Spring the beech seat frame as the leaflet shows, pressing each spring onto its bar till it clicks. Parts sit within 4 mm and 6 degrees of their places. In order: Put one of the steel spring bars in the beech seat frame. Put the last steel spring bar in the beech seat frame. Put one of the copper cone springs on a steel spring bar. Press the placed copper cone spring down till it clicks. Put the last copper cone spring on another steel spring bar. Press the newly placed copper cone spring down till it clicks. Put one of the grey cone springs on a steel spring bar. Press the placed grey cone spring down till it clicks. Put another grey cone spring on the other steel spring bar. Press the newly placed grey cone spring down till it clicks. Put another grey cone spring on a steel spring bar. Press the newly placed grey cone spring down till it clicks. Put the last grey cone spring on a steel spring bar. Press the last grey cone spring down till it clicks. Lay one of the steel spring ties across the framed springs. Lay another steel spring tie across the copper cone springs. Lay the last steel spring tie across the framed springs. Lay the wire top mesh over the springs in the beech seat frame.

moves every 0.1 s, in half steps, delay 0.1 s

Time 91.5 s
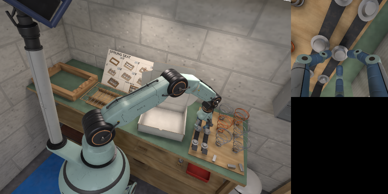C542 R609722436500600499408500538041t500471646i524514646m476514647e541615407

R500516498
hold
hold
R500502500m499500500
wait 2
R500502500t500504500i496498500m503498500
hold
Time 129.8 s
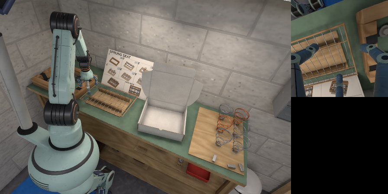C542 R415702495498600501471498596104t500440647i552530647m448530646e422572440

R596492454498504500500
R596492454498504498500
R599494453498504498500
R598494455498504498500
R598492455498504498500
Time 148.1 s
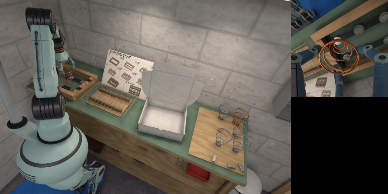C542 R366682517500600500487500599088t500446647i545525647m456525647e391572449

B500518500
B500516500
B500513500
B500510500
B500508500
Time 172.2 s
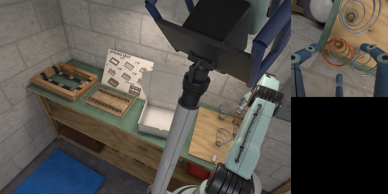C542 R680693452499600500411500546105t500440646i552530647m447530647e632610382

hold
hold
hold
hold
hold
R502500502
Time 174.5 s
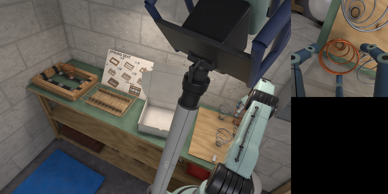C542 R681702453500600500411500546101t500442646i551529647m449529647e633617384

Rt500508500i496497500m504498500
hold
Rt500502500i496497500m504497500
Rt500495500i499500500m500499500
Rt500499500i495498500m505497500
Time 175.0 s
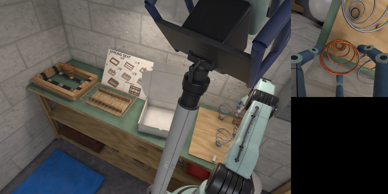C542 R681702453500600500411500546091t500448647i546526647m453528647e633617384

hold
Rt500504500i495497500m506497500
R500496500i495497500
R500482500
R500464500
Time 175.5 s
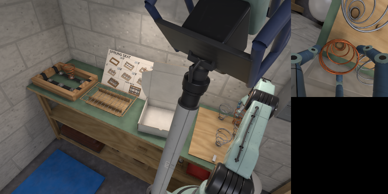C542 R681702453500600499411500546090t500446647i545525647m454526647e633617384

R500442500
R500420500i496498500
R498406500
R492400499
R470406495
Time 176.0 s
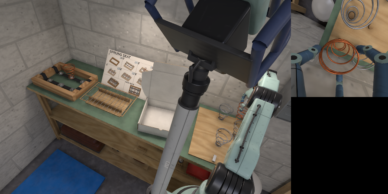C542 R681685453500600500411500546090t500446647i544525647m454526647e632611382

R447420490
R424446484
R408470481
R400488480498498502500
R398496478
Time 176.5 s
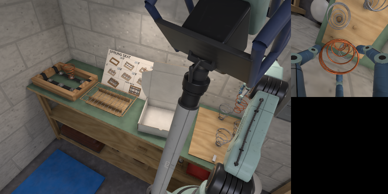C542 R665667450500600500411500546090t500446647i544525647m454526647e621591376

R396498478500498500500
R398498478500498500500
R398498478500498502500
R400498480500498502500i495499500m504497500
R400498480
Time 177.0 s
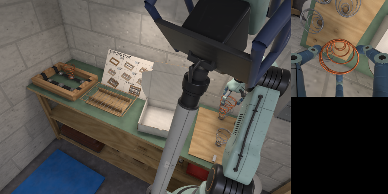C542 R634667443500600500410500544090t500446647i544525647m454526647e604574366

R398500480500498502500
R398498478500496502500
R400498478
R400498480
R400500480
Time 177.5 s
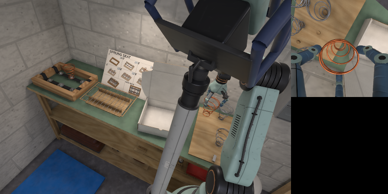C542 R609667437500600500409500542090t500446647i544526647m454526647e595568360

R398500482500498502500
R397500486
R398504490500498500500
R399506496
R396508502500498502500
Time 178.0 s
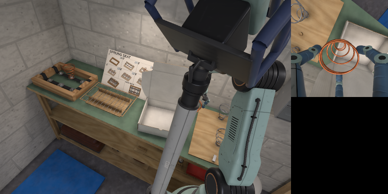C542 R581667433501600500409501541090t500446647i544526647m454526647e586565356

R396510508500496502500i497497500m506498500
R399512514
R398514518500498502500
R401516523
R402518529500498502500i495499499m504498499
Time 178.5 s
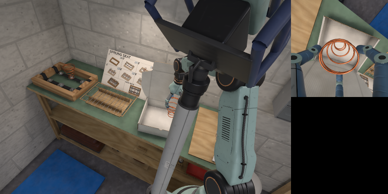C542 R553670435501600499408501539089t500446647i545525647m455526647e576568361

R406520534
R407522538
R411520539502498500500
R420518534
R439514527502498502500
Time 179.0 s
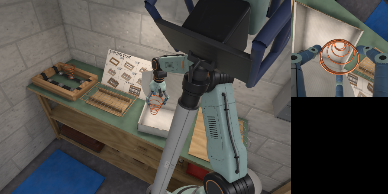C542 R527675444501600499407501538089t500446647i544525646m454526646e563580373

R463510516
R483504507
hold
hold
hold
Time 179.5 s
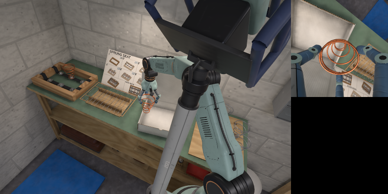C542 R517678448500600499407500537089t500446647i544525646m454526646e557586377

hold
B500501500
Ri496498500m505497500 B500503500
B500506500
R498500502 B500509500
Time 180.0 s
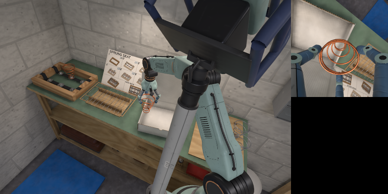C542 R517678448500600499407500537089t500446647i544525646m454526646e557585377

B500510500
B500512500
B500514500
B500515499
B500517499
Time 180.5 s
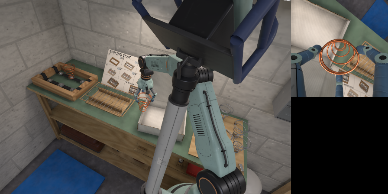C542 R510678451500600499407500537089t500446647i544525646m454526646e550586380

B500520500
B500522500
B500523500
B501524500
B501526499
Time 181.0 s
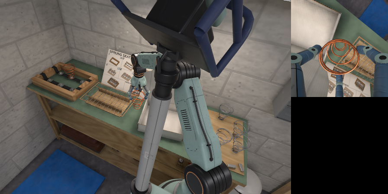C542 R499678456500600500407500537089t500446647i544525646m454526646e539586385

B500528499
B500529500
B500530500
B500532499
B500533499
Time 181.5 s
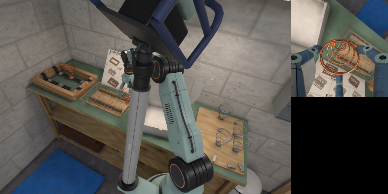C542 R487678462500600500407500537089t500446647i544525646m454526646e528586390

B500534500
B500535500
B500536499
B501537499
B501538499
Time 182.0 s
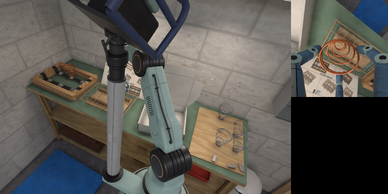C542 R469678470500600500407500538089t500446647i544525646m454526646e510586398

B500539500
B500539500
B500539499
B500540499
B500541499
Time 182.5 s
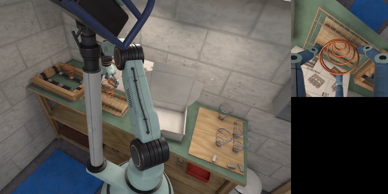C542 R450678479500600500407500538089t500446647i544525646m454526646e491586407

B501541500
B501540500
B500540499
B500540499
B500540499
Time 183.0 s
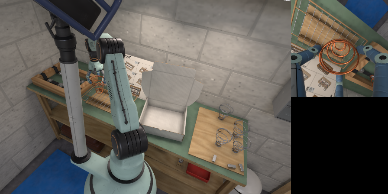C542 R431678489500600499407500538089t500446647i544525646m454526646e471586417

B500540500
B500539500
B500538499
B500538499
B501538499
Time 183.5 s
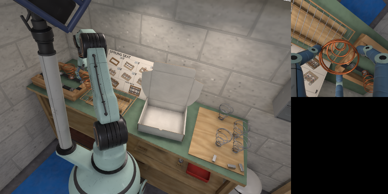C542 R411678498500600499408500538089t500446647i544525646m454526646e452586426

B501537500
B500536500
B500535499
B500534499
B500533499
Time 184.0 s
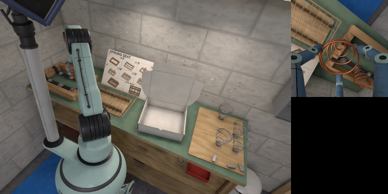C542 R392678507500600500408500538089t500446647i544525646m454526646e431586436

B500532500
B500530500
B500528500
B500527499
B501526499
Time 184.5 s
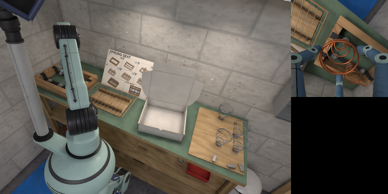C542 R379678514500600499408500538089t500446647i544525646m454526646e419586441

B501524500
B500523500
B500521500
B500519499
B500516500
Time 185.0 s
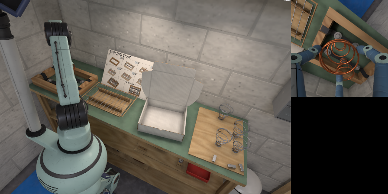C542 R367678519500600499408500539089t500446647i544525646m454526646e407586447

B500515500
B500513500
B500511499
B500509500
B500507500
